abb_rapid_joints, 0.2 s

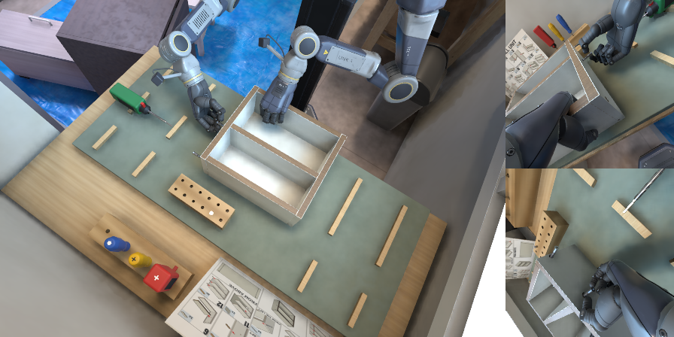R joints 69 15 -72 90 63 -72 85, 462 -56 114, 13 99 -5, 33 -9 -94, 10, tips 17 29 107, 18 65 108, 6 44 74, -10 41 65, -21 39 59. L joints 56 18 -118 112 -15 -87 61, 330 26 65, -5 0 -100, -100 5 5, 10, tips 14 -32 124, 16 -57 125, 4 -58 125, -13 -57 122, -29 -56 109. Torso joints 682. Base. Camera 798 170 840, -34 -12 -93, -49 87 7
T_ROB_R: MoveAbsJ [68.6,14.7,-71.8,89.6,63.3,-72.4,84.7], vmax, fine, tool0;
T_ROB_R: g_MoveTo 10.3;
T_ROB_R: Set_thumb [17.4,28.9,106.8];
T_ROB_R: Set_index [17.9,64.6,107.8];
T_ROB_R: Set_middle [5.8,43.8,74.1];
T_ROB_R: Set_ring [-9.6,41.2,64.8];
T_ROB_R: Set_little [-21.4,38.9,59.2];
T_ROB_L: MoveAbsJ [56.3,17.7,-118.4,112.2,-14.8,-87.4,61.2], vmax, fine, tool0;
T_ROB_L: g_MoveTo 10.2;
T_ROB_L: Set_thumb [13.9,-32.1,124.0];
T_ROB_L: Set_index [16.5,-56.8,124.8];
T_ROB_L: Set_middle [3.8,-57.7,124.7];
T_ROB_L: Set_ring [-13.0,-57.3,122.4];
T_ROB_L: Set_little [-29.3,-55.7,109.0];
Set_torso [682.3];
Set_base [0.0,0.0,0.0];

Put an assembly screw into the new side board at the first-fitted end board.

T_ROB_R: MoveAbsJ [68.7,14.9,-71.7,89.6,63.4,-72.5,84.7], vmax, fine, tool0;
T_ROB_R: Set_thumb [17.5,29.0,107.2];
T_ROB_R: Set_index [17.9,64.6,107.7];
T_ROB_R: Set_middle [5.7,43.8,74.4];
T_ROB_R: Set_ring [-9.6,40.8,65.0];
T_ROB_R: Set_little [-21.2,39.4,59.6];
T_ROB_L: MoveAbsJ [56.3,17.5,-118.3,111.9,-14.9,-87.7,61.4], vmax, fine, tool0;
T_ROB_L: g_MoveTo 0.0;
T_ROB_L: Set_thumb [16.1,-64.2,110.0];
T_ROB_L: Set_index [20.0,-36.9,115.8];
T_ROB_L: Set_middle [4.0,-50.3,121.6];
T_ROB_L: Set_ring [-12.2,-52.6,120.7];
T_ROB_L: Set_little [-27.3,-50.8,108.0];
